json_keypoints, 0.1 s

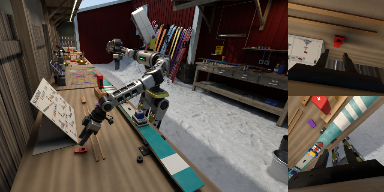R 284 -138 293, 0 0 -100, -52 -86 0, 49. L 643 443 67, 57 -4 -82, 7 100 0, 45. Base. Camera 653 1053 515, -45 -82 -36, -89 46 6
{"right": {"points": [284.2, -137.2, 413.3, 302.0, -108.2, 293.2, 266.3, -167.2, 293.4]}, "left": {"points": [574.4, 448.1, 165.5, 645.6, 476.0, 67.4, 641.1, 411.0, 67.4]}, "base": [0.0, 0.0, 0.000]}

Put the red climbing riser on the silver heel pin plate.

{"left": {"points": [574.4, 449.3, 147.0, 645.2, 477.9, 48.9, 641.5, 412.9, 48.8]}}
